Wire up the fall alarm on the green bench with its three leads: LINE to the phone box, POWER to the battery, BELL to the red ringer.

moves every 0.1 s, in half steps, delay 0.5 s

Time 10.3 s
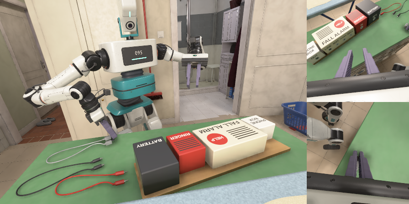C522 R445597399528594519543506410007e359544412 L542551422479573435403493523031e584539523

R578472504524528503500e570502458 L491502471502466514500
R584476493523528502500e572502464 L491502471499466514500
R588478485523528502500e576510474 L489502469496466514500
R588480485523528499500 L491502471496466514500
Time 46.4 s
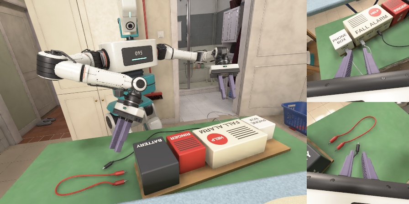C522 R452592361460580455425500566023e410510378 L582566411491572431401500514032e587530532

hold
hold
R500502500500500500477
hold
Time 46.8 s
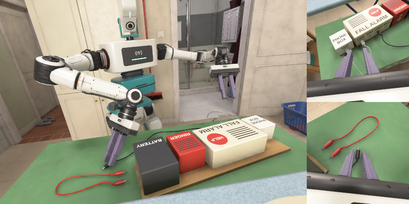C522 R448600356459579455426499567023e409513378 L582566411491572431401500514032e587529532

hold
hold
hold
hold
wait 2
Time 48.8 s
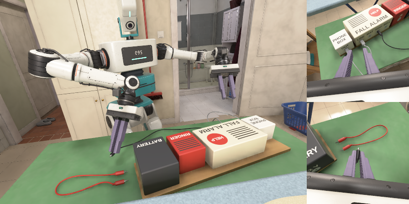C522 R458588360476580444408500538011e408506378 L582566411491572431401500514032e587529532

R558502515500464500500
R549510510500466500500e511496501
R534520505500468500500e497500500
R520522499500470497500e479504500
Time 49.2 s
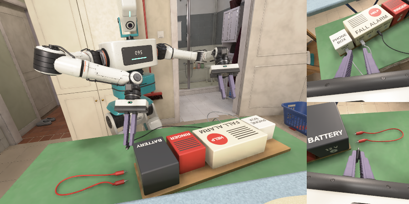C522 R471586366492580440401499512011e413504378 L582566411491572431401500514032e587529532

R506520495500478497500e470506499
R499514498502488499500
R498506501500494500500
R500500500
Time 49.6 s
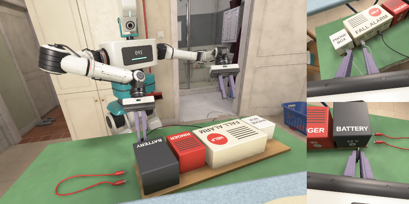C522 R482587369506580440401499488011e416504378 L582566411491572431401500514032e587529532

hold
hold
hold
R502500487500502500500
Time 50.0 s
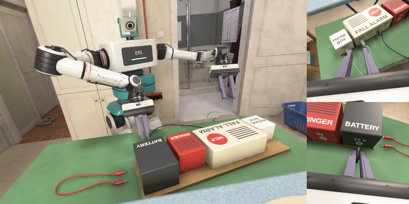C522 R484591369517580442404500471011e412505378 L582566411491572431401500514032e587529532

R505500475
R506500476
R505498482499500498500
R504498486
R504498483
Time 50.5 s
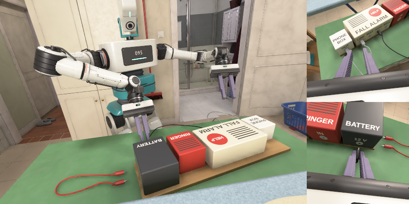C522 R485591368517579441404500471011e412505378 L582566411491572431401500514032e587529532

R506498479
R506500473
R506500473
R504500480
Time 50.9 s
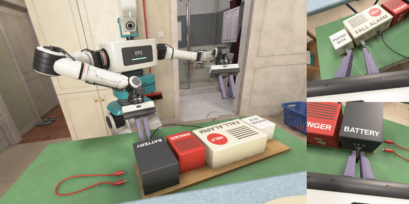C522 R486591364517580442404500471011e411505378 L582566411491572431401500514032e587529532

R500498494
R498498501
R498498504
hold
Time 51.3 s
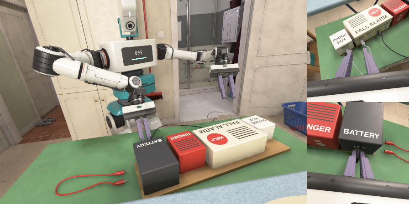C522 R486591362517580443404500471011e410505378 L582566411491571431401500514032e587529532

hold
R500500500500500500500
hold
hold
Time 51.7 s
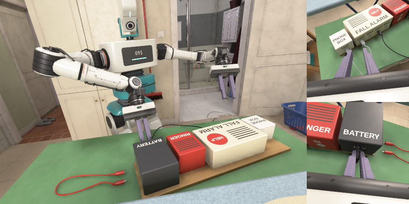C522 R486591362518579442404500471011e410506378 L582566411491572431401500514032e587529532

hold
R498500501500500500518
hold
hold
hold
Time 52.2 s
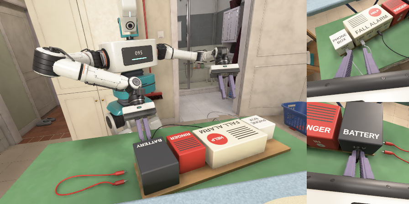C522 R486591362518579441404500471011e411506378 L582566411491572431401500514032e587529532

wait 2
R500496500
R500488503
R498478507500498503500
R496468511504496505500
R495464515509490508500
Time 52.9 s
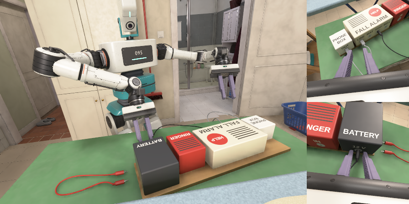C522 R486591363518579441404500471029e410506378 L582566411491572431401500514032e587529532

R490468516513482512500
R485478513516478515500
R476490505517476517500
R468500494520474517500
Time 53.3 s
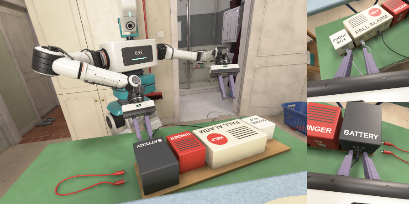C522 R485588364517580442404499470029e409503378 L582566411491572431401500514032e587529532

R463506485521474518500
R461510483520474520500e470494508
R461512483519474518500e477496507
R460510482520474517500e481500506
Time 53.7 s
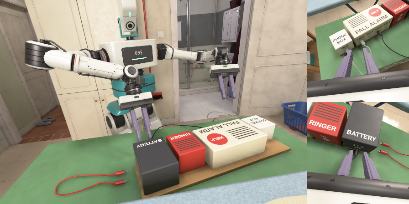C522 R483582367517586451409494459029e404499380 L582566411491572431401500514032e587529532

R460508482519474515500
R464506483518472511500
R468506488518470505500
R472504492518470500500
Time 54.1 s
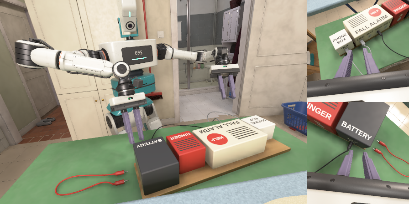C522 R474583364511595470422490439029e394498382 L582566411491572431401500514032e587529532

R476502494518470493500
R478500493515468490500
R478498490514468488500
R480498489511470485500
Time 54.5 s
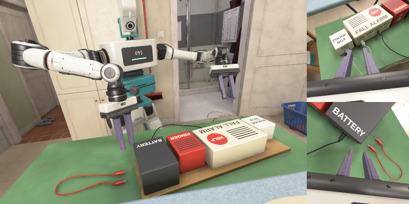C522 R466585360507599486437493422029e390500383 L582566411491572431401500514032e587529532

R480500486508472482500
R481500482504472478500
R481500482502470477500
R480500480499472477500
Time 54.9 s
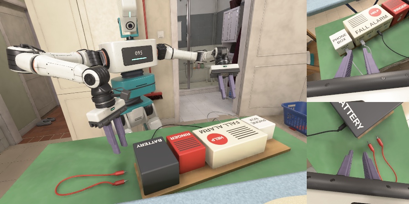C522 R461585358514599501458507410029e383503385 L582566411491572431401500514032e587529532

R479502476496474477500
R479502473492476475500
R478504472488476474500
R478506472486478475500
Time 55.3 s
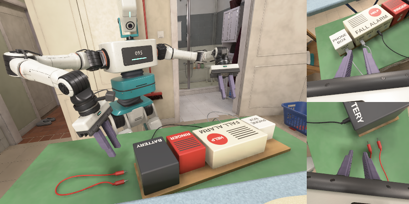C522 R456585355527596511481517403029e376507388 L582566411491572431401500514032e587529532

R479504473485480476500
R482504476487484479500
R488502484491488487500
R494502490493494492500
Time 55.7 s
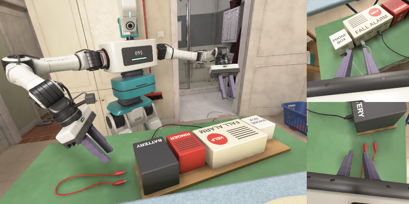C522 R452585349542590514503514401029e370511392 L582566411491572431401500514032e587529532

R496500495497498497500
hold
hold
hold
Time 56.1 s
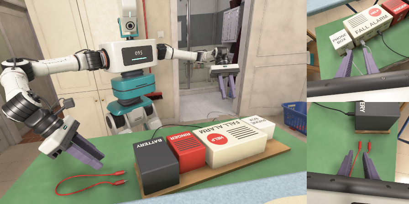C522 R447586344555583512519502402029e367513394 L582566411491572431401500514032e587529532

hold
R518512505500500500494
R538524510
R552534511500500503500
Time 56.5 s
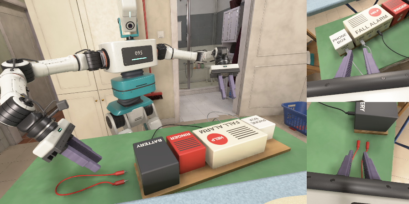C522 R447586343556582512521500402029e367513394 L582566411491572431401500514032e587529532

R556540512e534500475
R543542510e528502481
R527538506e521508487
R514530501e515506490
R508520501e512502492
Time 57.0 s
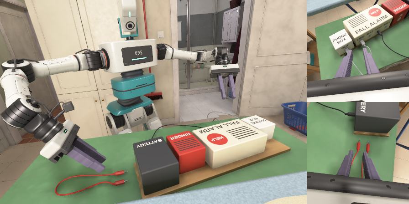C522 R452590344556582512521500402029e370514392 L582566411491572431401500514032e587529532

R503508500e505502496
Re502502499
hold
R500502500500500500477
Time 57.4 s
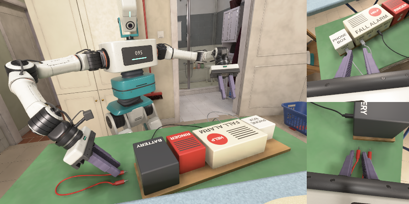C522 R461599346555583512521501402023e376514388 L582566411491572431401500514032e587529532

hold
hold
hold
hold
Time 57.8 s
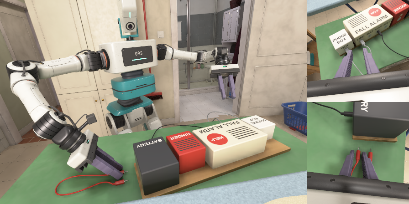C522 R461600346555583512521500402023e376515388 L582566411491572431401500514032e587530532

hold
hold
hold
R500494500
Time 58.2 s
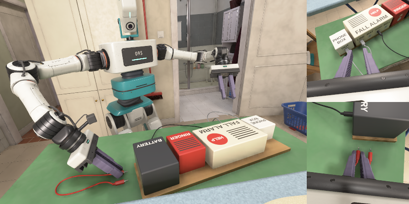C522 R461600346555582511520500402012e376515388 L582566411491572431401500514032e587530532

R498482501500500503500
R498464504502506509500
R496452511505512514500
R494454529507516520500
R495464549508520525500
R505476567511522528500
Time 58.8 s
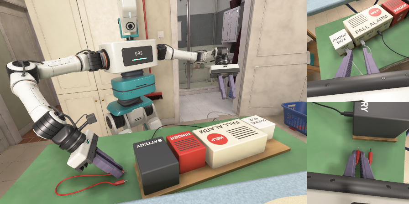C522 R461600346555583512521500402011e376514388 L582566411491572431401500514032e587530532

R518486575511524528500
R529494573509524529500
R537496566509524529500
R548498543509524529500
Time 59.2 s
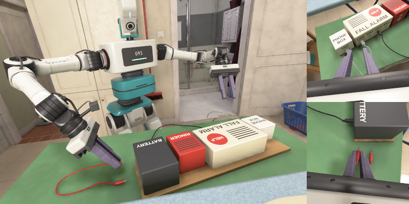C522 R460590351545589510510506401011e373509390 L582566411491572431401500514032e587530532

R555502521507524526500
R553506507500526521500
R545504500493528517500
R535502504486530515500
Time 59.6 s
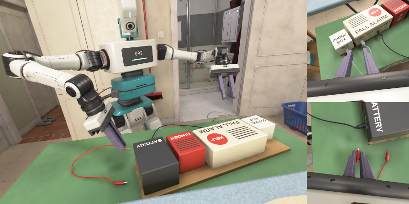C522 R465587367527596509490512401011e381504386 L582566411491572431401500514032e587530532

R528500508481530511500
R525500510479530510500
R526500509480530507500e555470502
R532500506479528500500e551474503
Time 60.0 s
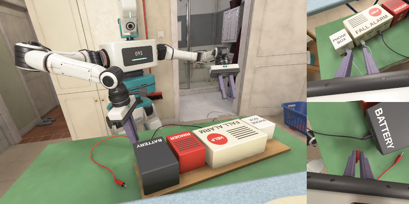C522 R475588371511599509471512405011e397500381 L582566411491572431401500514032e587530532

R534498505478528496500
R534498505475528493500
R535498507475528490500
R539496508477528488500
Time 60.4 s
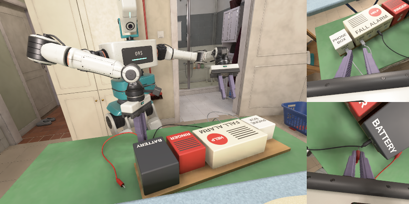C522 R482588373502600495450496414011e410495380 L582566411491572431401500514032e587530532

R543496510480526486500
R550494518481524482500
R554492522482524476500
R555494521483524475500
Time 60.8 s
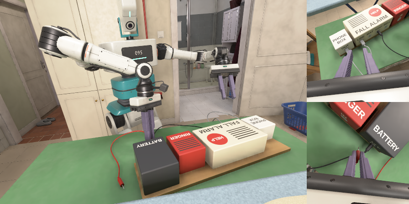C522 R489588374501597477432483428011e421491381 L582566411491572431401500514032e587529532

R553500515483522475500
R541514504483520475500e545514512
R527524492485518476500
R515522487490514482500
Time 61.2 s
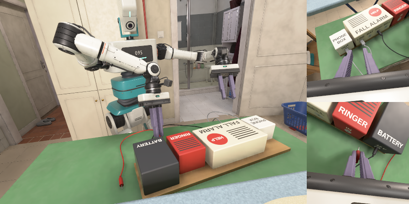C522 R499587377505592461417482447011e432489383 L582566411491572431401500514032e587529532

R506518489494508490500
R502510496498504494500
hold
R500500500500500500500
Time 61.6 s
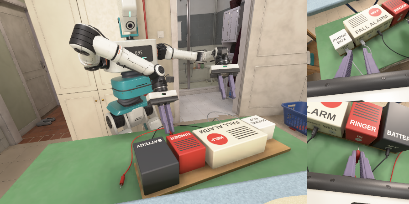C522 R510587380514584448407493464011e443491386 L582566411491572431401500514032e587529532

R500500500
R500500497
R502500485498500501500
R505500475
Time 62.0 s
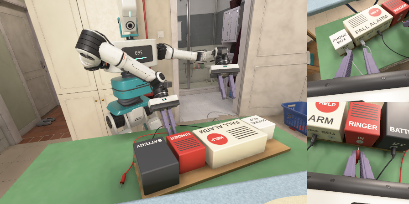C522 R512591378518579442404500471011e446496386 L582566411491572431401500514032e587529532

R506500476503502500500
R506498479506500500500
R505498482
R506496479
R507496475497502500500
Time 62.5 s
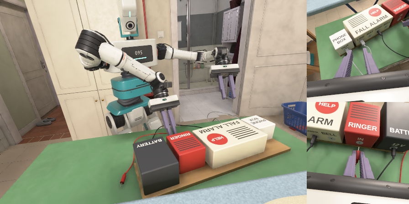C522 R512591376517579441404499471011e445496386 L582566411491572431401500514032e587529532

R508496472
R508498472493500498500e505498503
R507498475488500495500
R507500475485500495500
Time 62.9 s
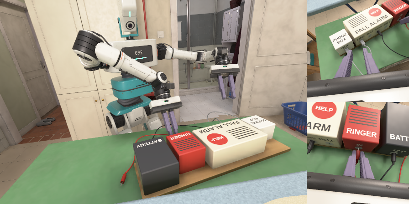C522 R513591372517581444404500471011e443496385 L582566411491572431401500514032e587529532

R506498479486500496500
R500498494493500498500
R498496504500502500500
hold
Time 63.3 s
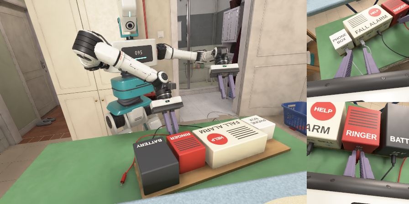C522 R514591371516582445404499471011e444496385 L582565411491571431401501514032e587529532

R498496504
hold
hold
R500500500500500500500
